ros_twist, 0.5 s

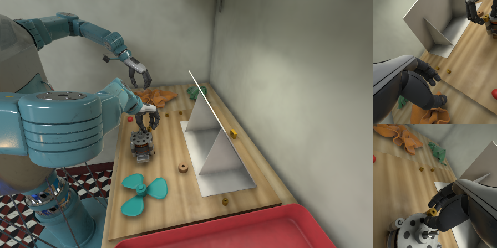R 450 34 112, 0 -1 -100, 76 65 0, 21, tips 15 29 124, 23 64 126, 6 65 125. L 427 312 167, 0 0 -100, -92 39 0, 32, tips 15 -23 124, 24 -71 125, 6 -70 125. Base. Camera 482 -544 547, 16 79 -60, 98 -20 1

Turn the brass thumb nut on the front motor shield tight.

right_twist: {linear: {x: 0.000, y: 0.000, z: 0.001}, angular: {x: 0.00, y: 0.00, z: 1.27}}
right_gripper: {position: 0.020}
right_thumb: {thumb_x: 0.000, thumb_y: 0.000, thumb_z: 0.000}
right_index: {index_x: 0.000, index_y: 0.000, index_z: 0.000}
right_middle: {middle_x: 0.000, middle_y: 0.000, middle_z: 0.000}
left_twist: {linear: {x: 0.000, y: 0.000, z: 0.000}, angular: {x: 0.00, y: 0.00, z: 0.00}}
left_gripper: {position: 0.032}
left_thumb: {thumb_x: 0.000, thumb_y: 0.000, thumb_z: 0.000}
left_index: {index_x: 0.000, index_y: 0.000, index_z: 0.000}
left_middle: {middle_x: 0.000, middle_y: 0.000, middle_z: 0.000}
cmd_vel: {linear: {x: 0.000, y: 0.000}, angular: {z: 0.000}}
